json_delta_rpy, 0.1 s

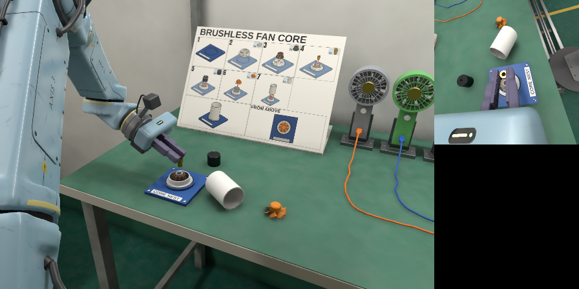R 535 154 79, -1 -87 -49, -100 1 -1, 11. Camera 23 -191 421, 80 39 -46, 44 -90 0

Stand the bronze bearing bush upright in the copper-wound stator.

{"arm": {"position": {"x": 1.0, "y": 2.1, "z": -2.5}, "grip": 0.00}}
